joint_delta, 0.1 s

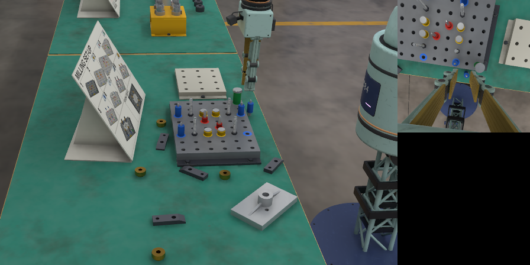R joints -1 35 139 4 5 -4, 543 7 125, 2 1 -100, 1 -100 -1, 34. Torso joints 221. Camera 902 1644 904, -11 -86 -50, -99 11 3

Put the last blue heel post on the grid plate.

R511522516495471499500
